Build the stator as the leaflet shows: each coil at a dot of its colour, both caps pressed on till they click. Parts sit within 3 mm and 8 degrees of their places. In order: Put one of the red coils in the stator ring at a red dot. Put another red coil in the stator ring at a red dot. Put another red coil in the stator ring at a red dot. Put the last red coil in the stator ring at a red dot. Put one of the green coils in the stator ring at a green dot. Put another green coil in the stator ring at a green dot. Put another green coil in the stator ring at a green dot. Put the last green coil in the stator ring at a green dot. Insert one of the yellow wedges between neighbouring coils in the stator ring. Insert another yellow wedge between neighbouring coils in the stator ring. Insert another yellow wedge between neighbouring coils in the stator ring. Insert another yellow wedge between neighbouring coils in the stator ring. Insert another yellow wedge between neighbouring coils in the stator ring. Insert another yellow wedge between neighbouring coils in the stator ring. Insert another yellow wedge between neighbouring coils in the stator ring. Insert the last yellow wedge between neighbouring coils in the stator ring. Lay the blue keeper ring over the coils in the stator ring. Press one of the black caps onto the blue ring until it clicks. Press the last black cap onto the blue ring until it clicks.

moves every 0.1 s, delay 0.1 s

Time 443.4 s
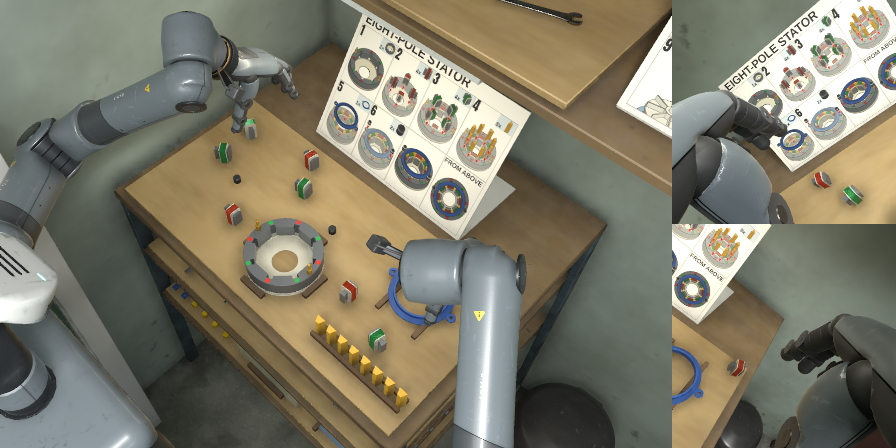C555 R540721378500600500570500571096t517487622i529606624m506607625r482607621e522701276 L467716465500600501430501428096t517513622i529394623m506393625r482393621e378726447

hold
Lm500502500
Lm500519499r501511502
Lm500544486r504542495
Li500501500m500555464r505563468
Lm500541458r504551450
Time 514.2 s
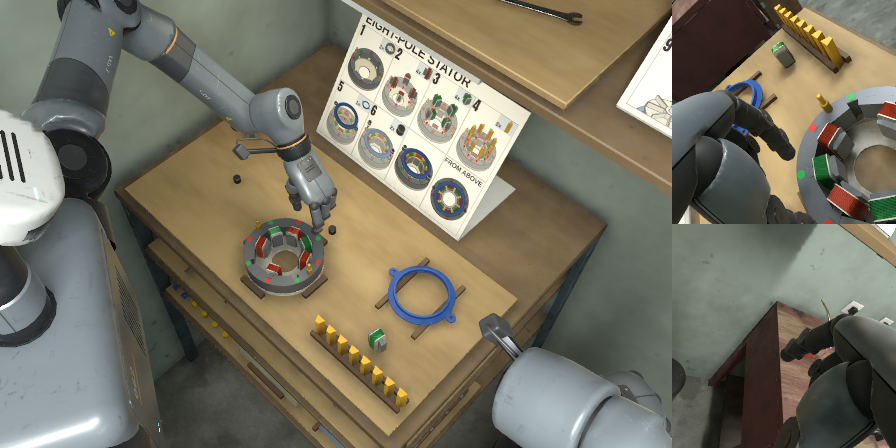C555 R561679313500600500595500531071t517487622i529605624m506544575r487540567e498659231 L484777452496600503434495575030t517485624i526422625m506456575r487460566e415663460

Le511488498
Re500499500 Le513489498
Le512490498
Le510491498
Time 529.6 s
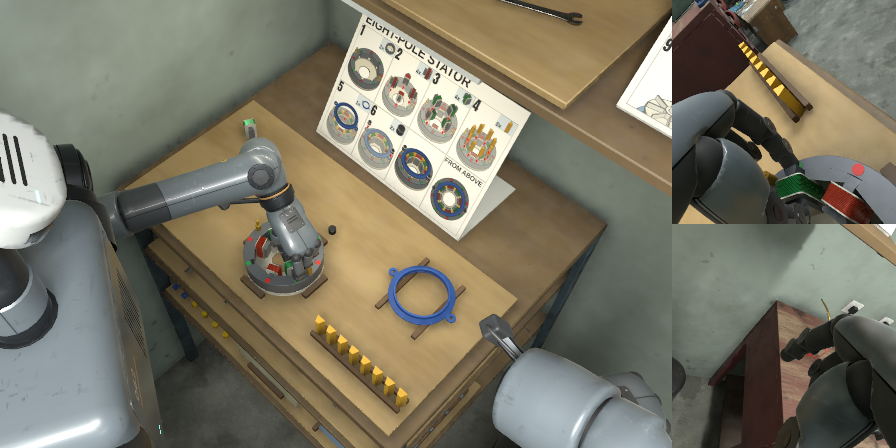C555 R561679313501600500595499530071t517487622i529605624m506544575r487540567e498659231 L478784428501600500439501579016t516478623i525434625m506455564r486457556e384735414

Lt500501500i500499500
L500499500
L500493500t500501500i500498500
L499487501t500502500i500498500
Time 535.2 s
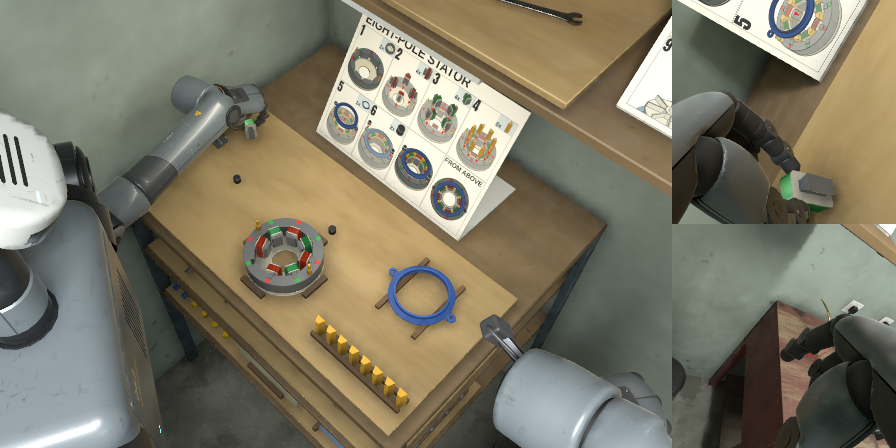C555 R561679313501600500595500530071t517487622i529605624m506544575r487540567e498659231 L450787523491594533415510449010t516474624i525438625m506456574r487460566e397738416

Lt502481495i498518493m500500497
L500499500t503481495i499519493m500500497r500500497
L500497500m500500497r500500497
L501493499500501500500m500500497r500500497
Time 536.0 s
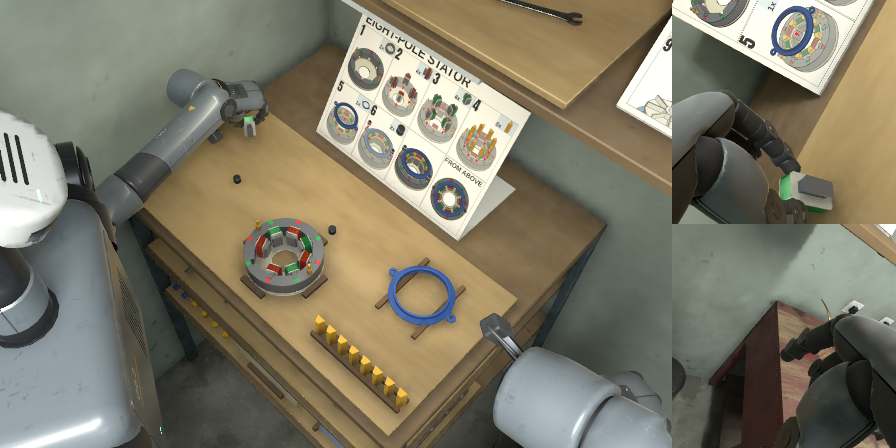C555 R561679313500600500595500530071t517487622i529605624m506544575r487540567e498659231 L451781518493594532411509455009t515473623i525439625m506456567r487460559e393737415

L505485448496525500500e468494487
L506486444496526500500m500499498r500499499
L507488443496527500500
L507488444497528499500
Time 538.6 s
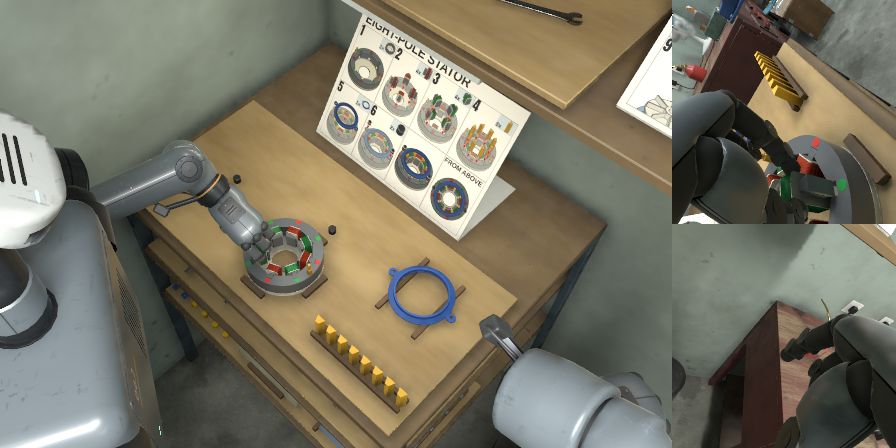C555 R561679313501600500595499530071t517487622i529605624m506544575r487540567e498659231 L461780434532594514437511577010t516473624i525439625m506455564r487458557e362727397

L499501501
L499501501
L499502500
L499503499
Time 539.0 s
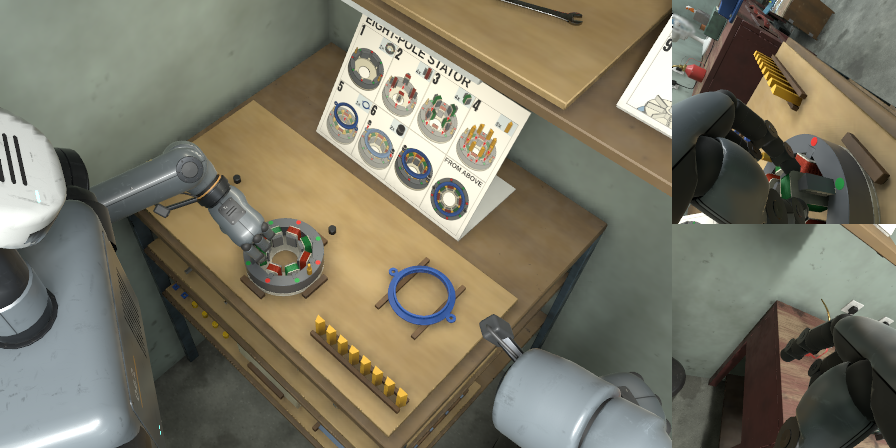C555 R561679313501600500595499530071t517487622i529605624m506544575r487540567e498659231 L461780435532594514437511577010t517473623i525439625m506455564r486457556e362727397

L499503499
L499504500
L500504500
L500504499
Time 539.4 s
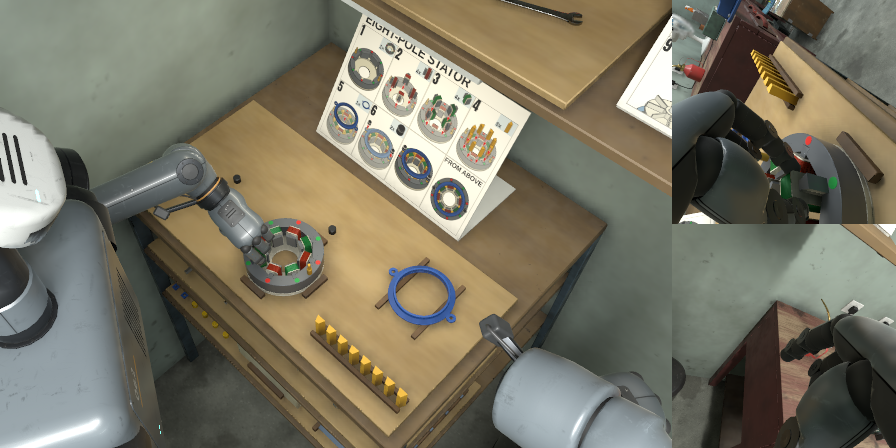C555 R561679313501600500595500530071t517487622i529605624m506544575r487540567e498659231 L461782435532594514437511577010t517473623i525439625m506455564r486457556e362727397

L500504500
hold
L500500500
hold
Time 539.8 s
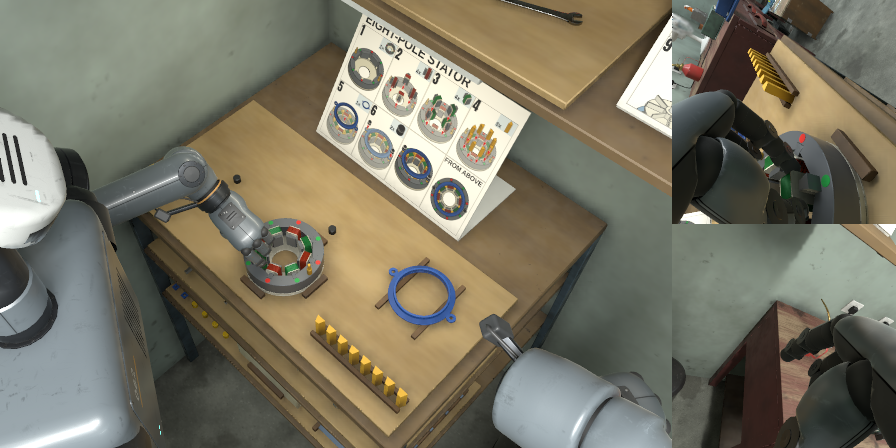C555 R561679313501600500595500530071t517487622i529605624m506544575r487540567e498659231 L461784435532594514437511577010t517473623i525439625m506455564r486457556e362727396

hold
L500500500t502491498i499510497
L500501500t499500500i500501500
Lt500501500i500499500
Lt500501500i500499500
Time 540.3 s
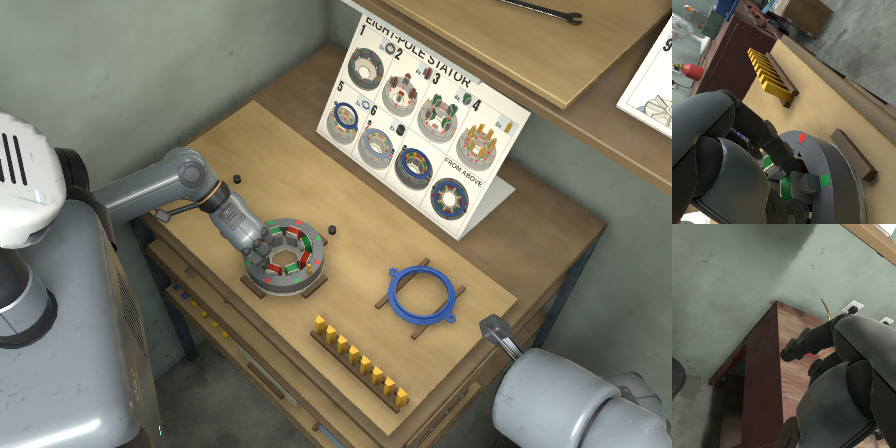C555 R561679313501600500595499530071t517487622i529605624m506544575r487540567e498659231 L461784435532594514437511577012t516475623i525438626m506455564r486457556e362727396

L501495500498500506500t501502500i500498500
L501489501496500513500i500498500
L497488505495500516500t501505500i501492499m500501504r500502504
L491490509495500516500t500502500i501493499m500501507r500503506
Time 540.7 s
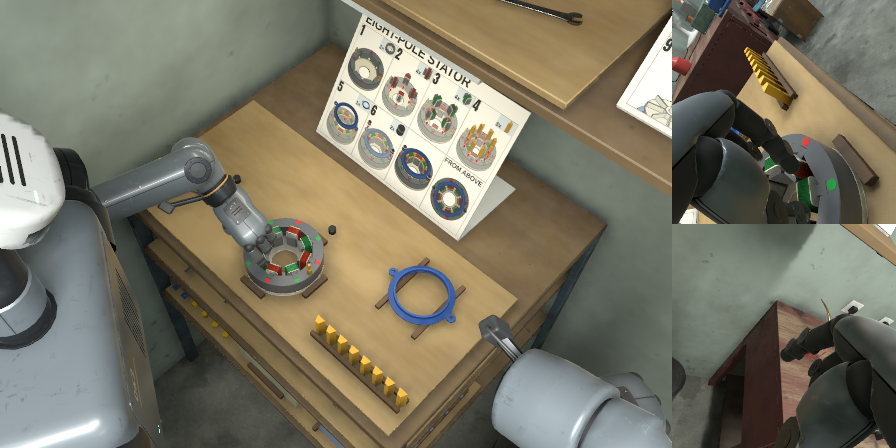C555 R561679313501600500595499530071t517487622i529605624m506544575r487540567e498659231 L460780435518598509435504576016t517477623i525434625m506456565r486457557e365727404

L487495510495500516500i501496499m500501507r500502507
L487500509496500515500t500499500i500499500m500500506r500501506
L492505506498500510500t500499500m500500504r500500504
L497508503r500500503e505503502
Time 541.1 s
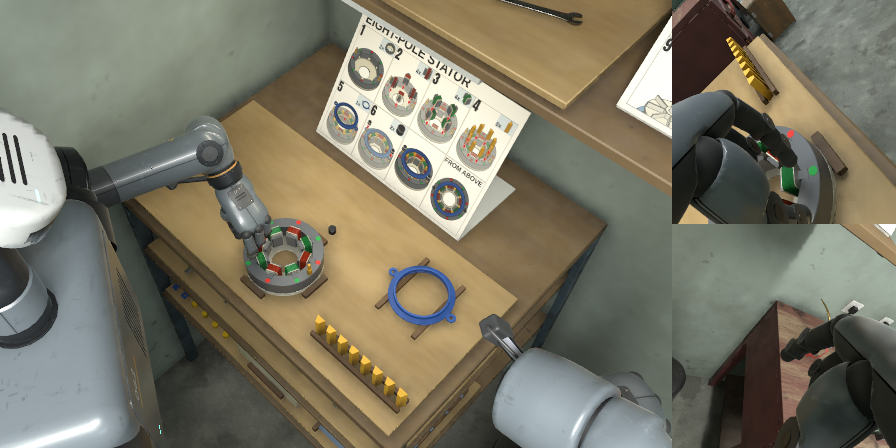C555 R561679313501600500595499530071t517487622i529605624m506544575r487540567e498659231 L455780439497600504435495576018t517478623i526430625m506457573r487460565e367726412

L499510501m500500502
L499509500
L500508499
L500508500
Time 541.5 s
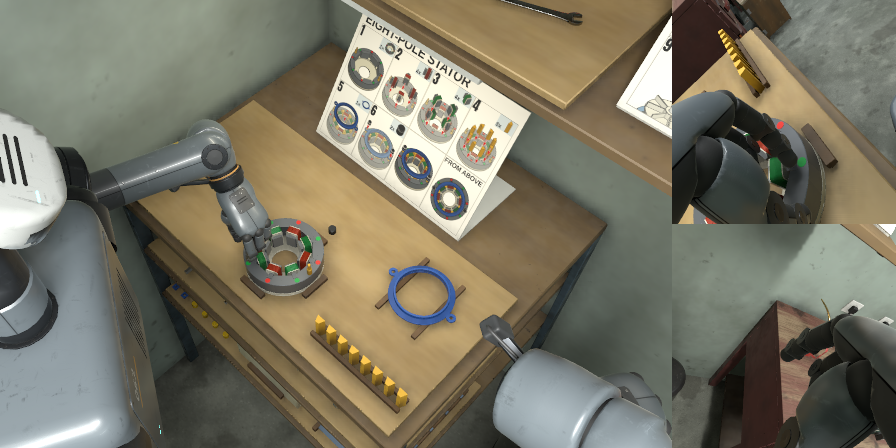C555 R561679313501600500595499530071t517487622i529605624m506544575r487540567e498659231 L454784439497600504435495576018t517478623i526430625m506457575r487460567e368727411

hold
hold
hold
L502488499500500500500t500502500i500498500
L506475495500501500500i500497500
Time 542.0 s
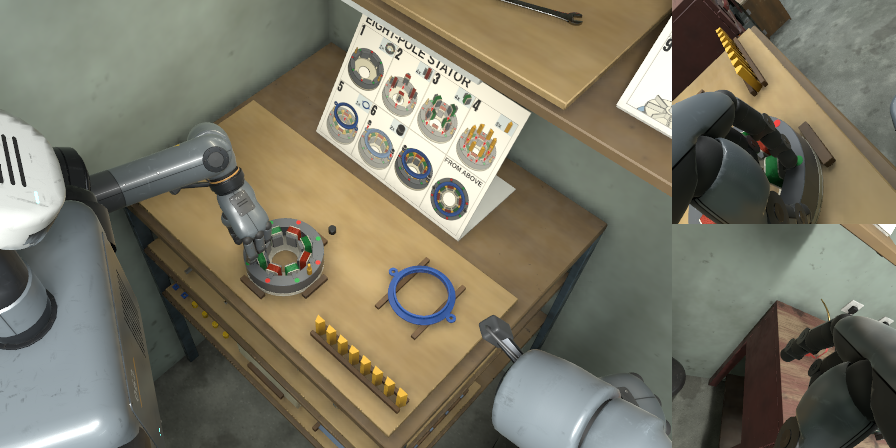C555 R561679313501600500595499530071t517487622i529605624m506544575r487540567e498659231 L454785439497600504435495576018t517478623i526430625m506457575r487460567e368727411

L520477481499507500500i500498500
L536486467499512500500
L544494460499515500500
R501501499 L547499458499517500500e541514515
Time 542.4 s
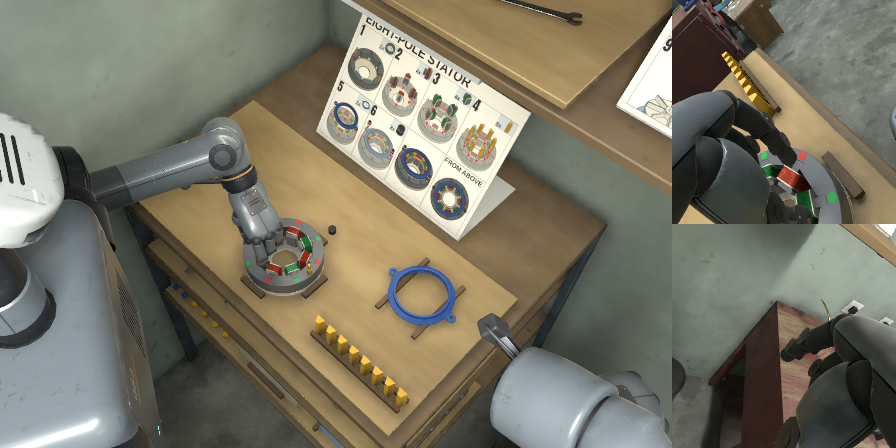C555 R561678313501600500595499531071t517487622i529605624m506544575r487540567e498659231 L463776431497600504443496582021t517480623i526428625m506457575r487460567e373728416

R501501500 L546501458499519500500e547514513
L545501458498521500500e552512512
L545501458498525499500e559508511
L544502459498529499500e564504509
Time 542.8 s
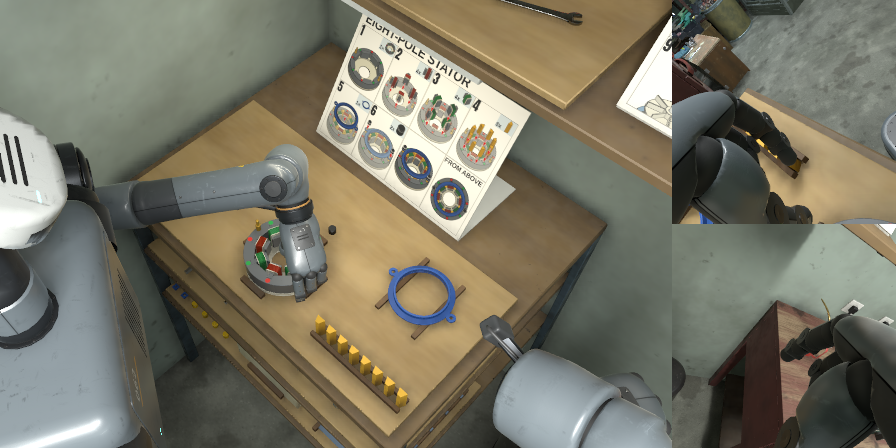C555 R561679313501600500595499530071t517487622i529605624m506544575r487540567e498659231 L483777413497600503469497595021t517480623i526428625m506457575r487460567e393734422

L538502464498534499500e564500506
L530502472498535499500
L518502483498531498500
R499499500 L507502493499524498500e527486513
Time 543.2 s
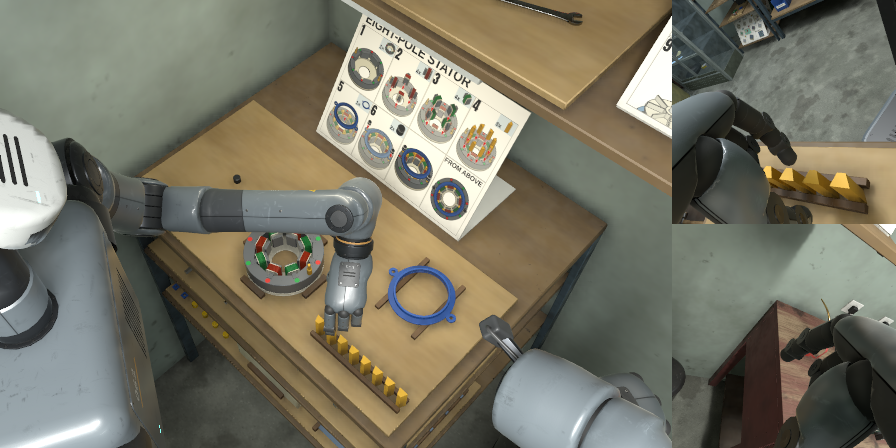C555 R561679313501600500595500530071t517487622i529605624m506544575r487540567e498659231 L501778396499600501523499597021t517480623i526428625m506457575r487460567e424733425

L500501499499513499500e513488513
hold
hold
L500500499500500500500
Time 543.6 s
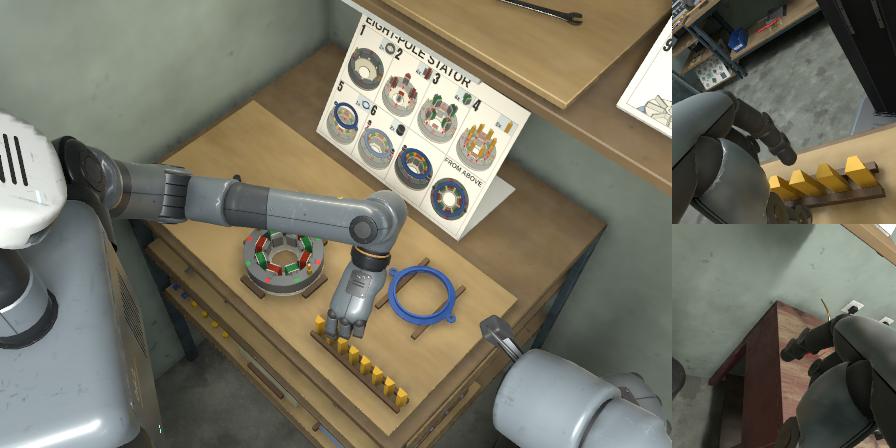C555 R561679313501600500595499530071t517487622i529605624m506544575r487540567e498659231 L501778396500600500539500592021t517480623i526428625m506457575r487460567e427730428

L501500499
L499500500t500497500i500502500
L488504500t500495500i500504500
L479509499i500504500
